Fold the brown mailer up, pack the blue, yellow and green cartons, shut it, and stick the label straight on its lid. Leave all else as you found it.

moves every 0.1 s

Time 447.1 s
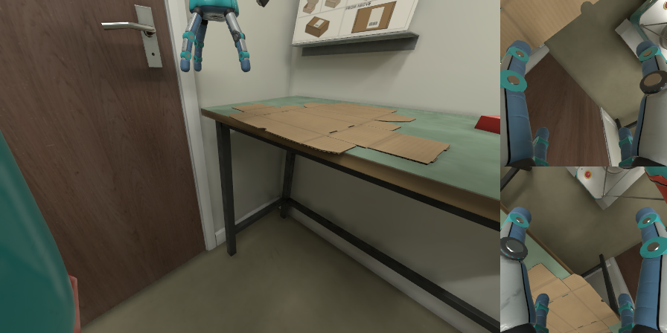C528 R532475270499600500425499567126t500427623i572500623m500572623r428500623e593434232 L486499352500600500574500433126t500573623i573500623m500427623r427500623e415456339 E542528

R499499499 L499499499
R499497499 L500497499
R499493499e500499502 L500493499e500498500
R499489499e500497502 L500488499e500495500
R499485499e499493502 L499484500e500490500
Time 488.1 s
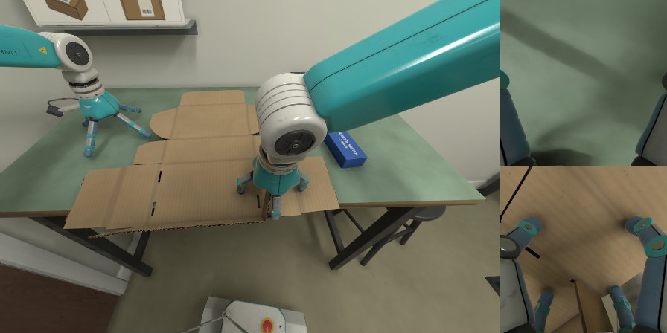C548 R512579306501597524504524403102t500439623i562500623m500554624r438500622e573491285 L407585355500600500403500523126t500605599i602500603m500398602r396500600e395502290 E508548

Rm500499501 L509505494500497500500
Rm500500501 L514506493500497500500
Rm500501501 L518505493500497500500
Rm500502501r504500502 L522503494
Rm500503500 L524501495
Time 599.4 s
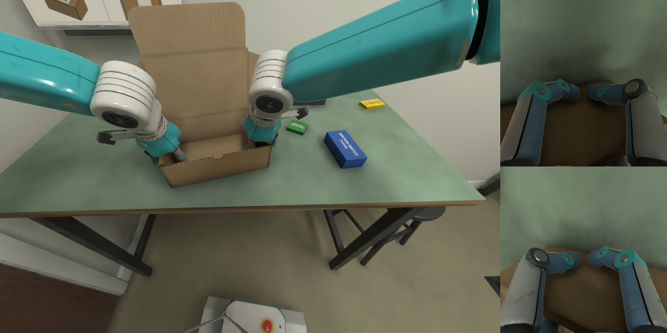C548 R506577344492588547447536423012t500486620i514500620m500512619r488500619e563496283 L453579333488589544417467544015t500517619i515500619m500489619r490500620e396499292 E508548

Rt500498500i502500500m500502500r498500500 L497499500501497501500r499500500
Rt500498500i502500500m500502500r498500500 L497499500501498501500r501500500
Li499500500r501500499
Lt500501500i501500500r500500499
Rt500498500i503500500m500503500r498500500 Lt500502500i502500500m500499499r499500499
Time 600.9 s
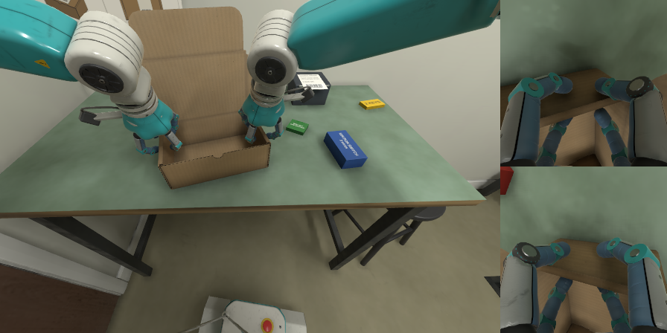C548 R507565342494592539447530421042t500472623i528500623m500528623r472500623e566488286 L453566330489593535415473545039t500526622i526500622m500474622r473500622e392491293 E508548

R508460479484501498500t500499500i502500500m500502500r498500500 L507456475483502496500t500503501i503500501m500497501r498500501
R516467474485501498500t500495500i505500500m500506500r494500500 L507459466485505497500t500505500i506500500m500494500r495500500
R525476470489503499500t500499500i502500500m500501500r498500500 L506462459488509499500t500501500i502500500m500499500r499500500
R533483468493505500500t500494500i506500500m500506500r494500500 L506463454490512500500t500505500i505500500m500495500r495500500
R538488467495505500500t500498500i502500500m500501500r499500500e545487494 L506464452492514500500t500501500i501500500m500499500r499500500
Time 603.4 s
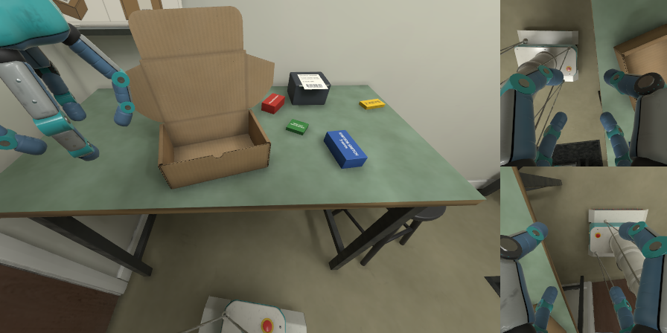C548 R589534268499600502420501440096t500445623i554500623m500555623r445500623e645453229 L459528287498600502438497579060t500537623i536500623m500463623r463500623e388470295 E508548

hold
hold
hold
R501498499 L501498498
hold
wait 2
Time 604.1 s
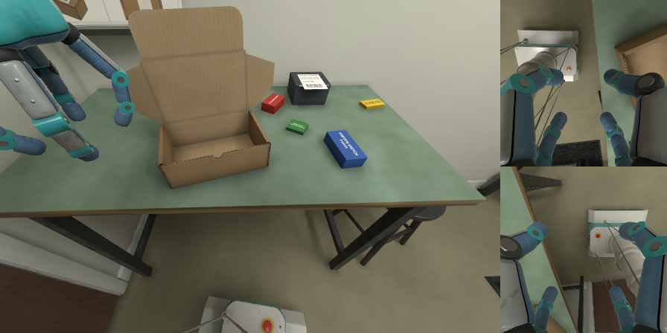C548 R590534268500600502420501440096t500445623i554500623m500555623r445500623e645453229 L459528287498600502438497579060t500537623i536500623m500463623r463500623e388470295 E508548

B504500494
L500499499 B515500481
B528499462
R501500503500501500500 B538498446
R501500501 B543498438
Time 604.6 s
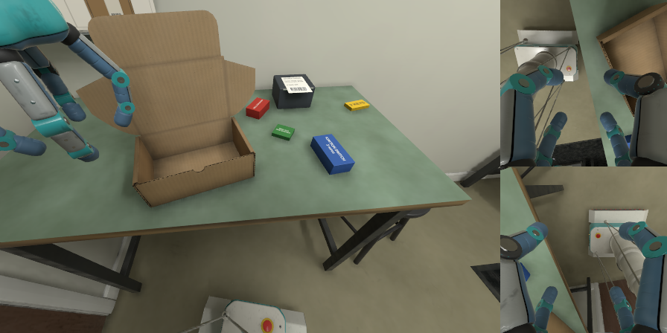C548 R590534269500600503420501440096t500445623i554500623m500555623r445500623e645453228 L459528287498600502438497579060t500537623i537500623m500463623r463500623e391470301 E508548

B543497439
B538495452
B528494473
R501499500 B514492498
R498497498 B505491515
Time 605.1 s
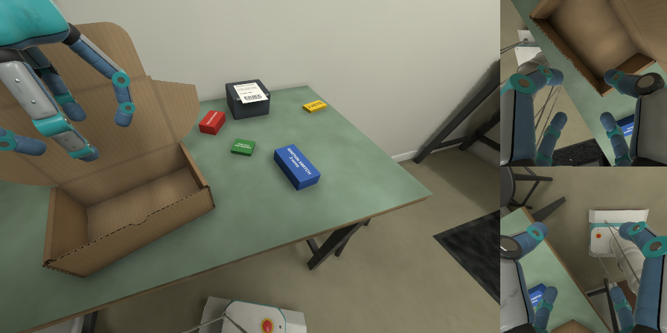C548 R590534268500600502419501441096t500445623i554500623m500555623r445500623e644453227 L459528287497600501438498579060t500537623i537500623m500463623r463500623e388470294 E508548

B502492520
R500499498 B502493526
R501500502 B504493536
R500499502499499500500 L499499501 B505493547
B506494557
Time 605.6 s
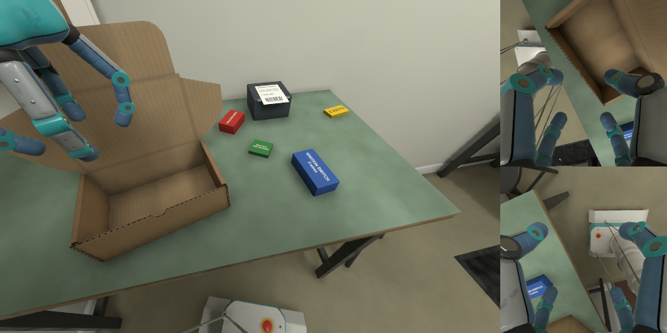C548 R589534269500600502420501440096t500445623i554500623m500555623r445500623e645453229 L459528287498600502438497579060t500537623i537500623m500463623r463500623e388470295 E508548

R499499499 B507496563
B508498570
L499500501 B509499577
R500499501 B510500583
B509503583
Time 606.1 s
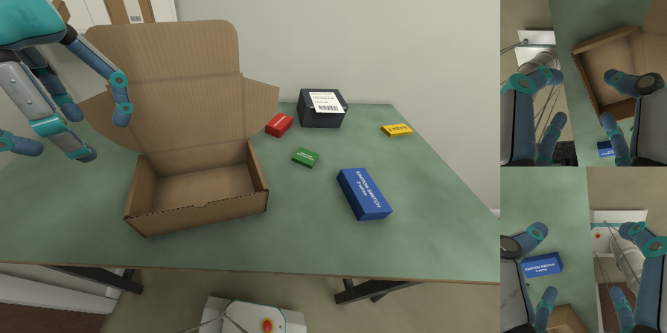C548 R589534269500600502420501440096t500445623i554500623m500555623r445500623e645453229 L459528287498600502438497579060t500537623i537500623m500463623r463500623e388470295 E508548

B509505581
B509507577
B509510570
B508512562
B506514552
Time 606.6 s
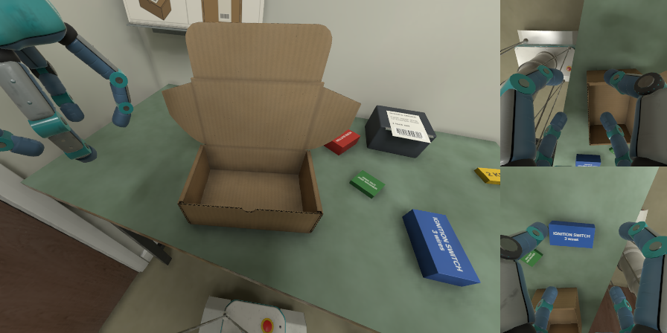C548 R589534269500600502420501440096t500445623i554500623m500555623r445500623e645453229 L459528287498600502438497579060t500537623i537500623m500463623r463500623e388470295 E508548

B505516539
R500499497 B505518536
B504519530
B503520522
B504520518
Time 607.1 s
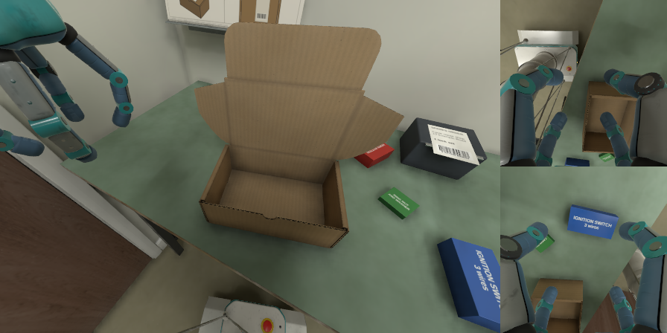C548 R589534269500600502420501440096t500445623i554500623m500555623r445500623e645453229 L459528287498600502438497579060t500537623i537500623m500463623r463500623e388470295 E508548

L500498498
hold
hold
hold
R500498499
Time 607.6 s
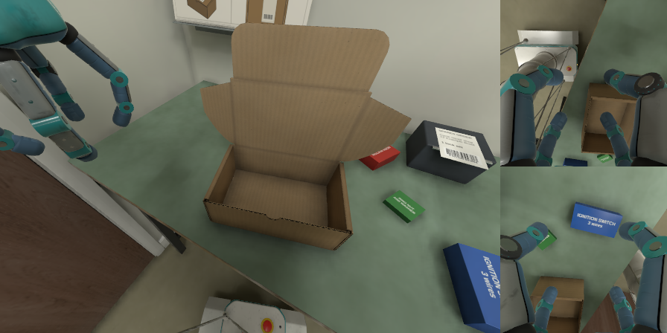C548 R589534269500600502420501440096t500445623i554500623m500555623r445500623e645453229 L459528287498600502438497579060t500537623i537500623m500463623r463500623e388470295 E508548

hold
hold
B500500500
R500501499e501506499 L500501499e500508500
R499507498e502517498 L499507497e499522498
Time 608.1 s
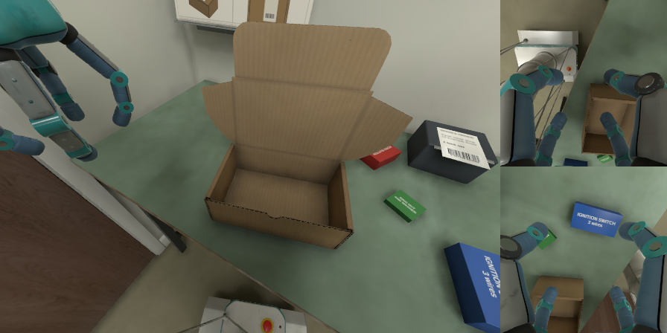C548 R589534269500600502420501440096t500445623i554500623m500555623r445500623e645454229 L459528287498600502438497578060t500537623i537500623m500463623r463500623e388471295 E508548

R500516499e502526497 L501516500e500533498
R501523500e502530497 L501523502e501538498
R500525499e502532497 L500525501e501539498
R500522498e502531498 L500523498500501500500e501537498
R500519498e501528498 L500519498e501532499
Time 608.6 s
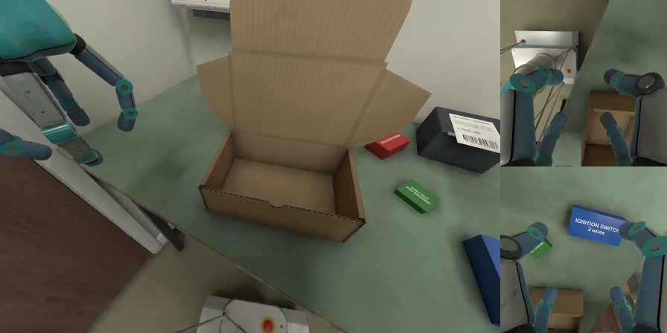C548 R589535268500600502420501440096t500445623i554500623m500555623r445500623e646459227 L459530287498600501439498579060t500537623i537500623m500463623r463500623e388481294 E508548

R500518500e501527498 L500518499e501530499
R499517500e501527498 L499517499e501530499
R499512500e501523498 L499511499e501526500
Re501514498 Le501517499
hold
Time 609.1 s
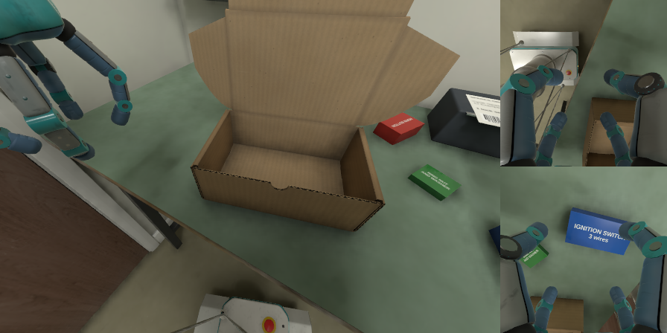C548 R589533268500600502420501440096t500445623i554500623m500555623r445500623e646461226 L459527287498600501439498579060t500537623i537500623m500463623r463500623e389485293 E508548

L500499500501499500500
hold
hold
R499510496500504500500
R498522493500508500500t500499500i501500500m500501500r499500500
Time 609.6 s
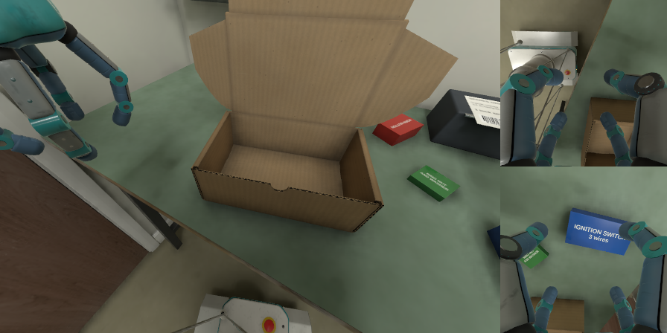C548 R589535268500600502419501442096t500445623i554500623m500555623r445500623e646463226 L459527287498600502438497578060t500537623i537500623m500463623r463500623e389485293 E508548

R497532490500512500500
R497537489500514500500 L500499499
R497536490500512500500
R498530493501508500500
R499522496501504500500
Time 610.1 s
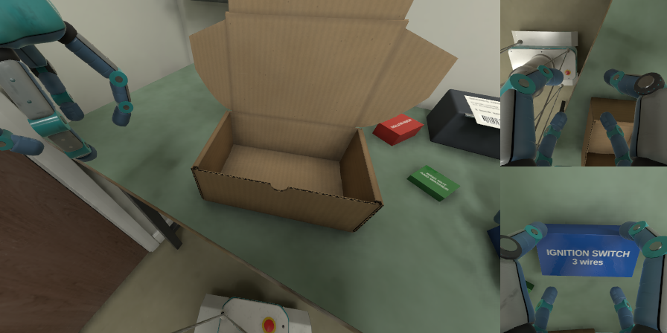C548 R588553264500600502409501459097t500444623i555500624m500555623r445500623e646476227 L459527287498600502438497578060t500537623i537500623m500463623r463500623e389485293 E508548

R500515498
R500508500
hold
hold
Rt500503500i498500500m500498500r502500500
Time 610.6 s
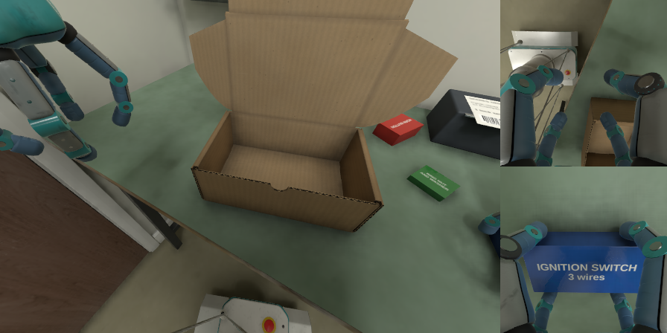C548 R588559263500600502408501461097t500444623i555500624m500555623r445500623e645479227 L459527287498600502438497578060t500537623i537500623m500463623r463500623e389485293 E508548

R500499499t500505500i494500500m500494500r506500500
Rt500502500i498500500m500498500r502500500
Rt500505500i493500500m500493500r507500500
Rt500510500i486500500m500486500r514500500
R500499500t500516499i478500498m500478498r522500498
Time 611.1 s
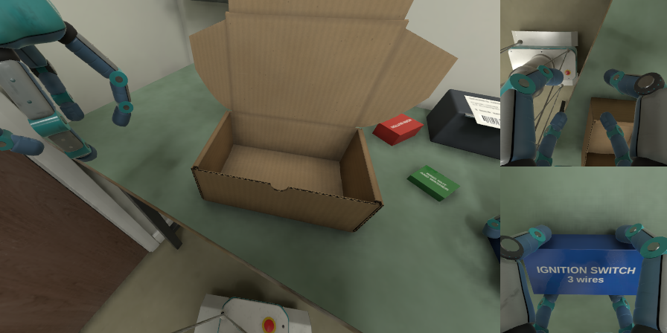C548 R588559263500600502408501461088t500449623i551500623m500550623r450500623e645479226 L459527287498600502438497578060t500537623i537500623m500463623r463500623e389485293 E508548

Rt500515498i479500497m500479497r521500497
Rt500513498
Ri483500497m500483497r516500497
Rt500508499i488500498m500489498r511500498
Rm500488498
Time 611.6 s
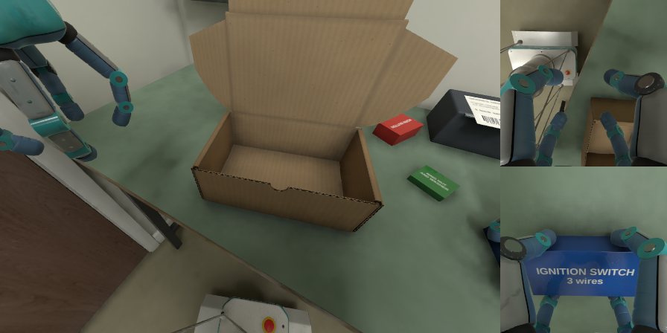C548 R588559263500600502408501461076t500455623i545500623m500545623r456500623e645479227 L459528287498600502438497578060t500537623i537500623m500463623r463500623e389485293 E508548

Rt500512498i482500497m500482497r517500497
Rt500513498i481500497m500481497r518500497
hold
Rr518500497
hold
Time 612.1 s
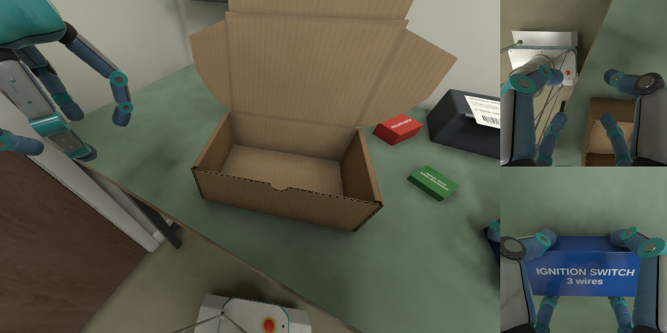C548 R588559263500600502408501461076t500455623i545500623m500545623r456500623e645479227 L459528287498600502438497578060t500537623i537500623m500463623r463500623e389485293 E508548

hold
R500496499
R500491499
R500482499
R500473499499500500500
R500465500498500501500
